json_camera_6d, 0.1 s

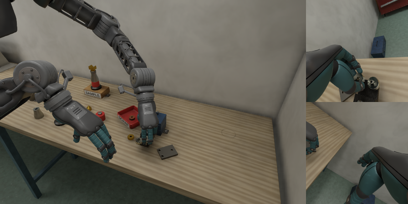R -161 117 540, 1 83 56, 92 22 -34, 96, tips 15 -12 123, 21 106 124, 4 106 125, -13 107 122. L -27 133 737, 1 83 55, -23 -54 81, 21, tips 15 -26 125, 24 -61 125, 6 -63 125, -11 -43 56. Base. Camera 597, -1 -83 -56
{"right": {"position": [-0.161, 0.117, 0.540], "rotation": [0.400, -0.514, 0.759, 0.917, 0.217, -0.336], "gripper": 0.096, "thumb": [0.015, -0.012, 0.123], "index": [0.021, 0.106, 0.124], "middle": [0.004, 0.106, 0.125], "ring": [-0.013, 0.107, 0.122]}, "left": {"position": [-0.027, 0.133, 0.737], "rotation": [-0.972, 0.136, -0.191, -0.234, -0.536, 0.811], "gripper": 0.021, "thumb": [0.015, -0.026, 0.125], "index": [0.024, -0.061, 0.125], "middle": [0.006, -0.063, 0.125], "ring": [-0.011, -0.043, 0.056]}, "base": [0.000, 0.000, 0.000]}

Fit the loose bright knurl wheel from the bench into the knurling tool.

{"right": {"position": [-0.161, 0.117, 0.540], "rotation": [0.400, -0.514, 0.759, 0.917, 0.217, -0.336], "gripper": 0.096, "thumb": [0.015, -0.012, 0.123], "index": [0.021, 0.106, 0.124], "middle": [0.004, 0.106, 0.125], "ring": [-0.013, 0.107, 0.122]}, "left": {"position": [-0.026, 0.135, 0.739], "rotation": [-0.972, 0.136, -0.191, -0.234, -0.537, 0.811], "gripper": 0.005, "thumb": [0.015, -0.037, 0.123], "index": [0.023, -0.058, 0.124], "middle": [0.006, -0.058, 0.124], "ring": [-0.010, -0.043, 0.056]}, "base": [0.000, 0.000, 0.000]}
